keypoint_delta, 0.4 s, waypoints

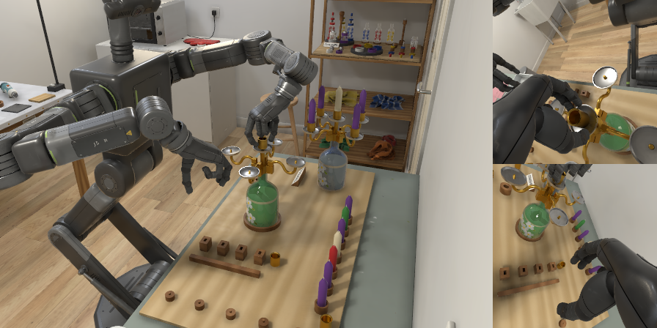R -106 517 858, 0 100 0, 87 0 49, 64, tips 15 7 125, 24 86 126, 6 86 126, -10 41 66, -21 39 60. L 38 516 1095, 0 100 1, 92 0 40, 37, tips 15 -20 124, 24 -72 126, 6 -72 126, -10 -40 61, -22 -39 56. Base. Camera 1571, -1 48 88, 100 2 0

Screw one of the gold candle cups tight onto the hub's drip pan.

R499500500497500497505500501t500500500i500500500m500500500r500500500l500500500 L500499500460500527537500471t500500500m500500500r500500502l501500502
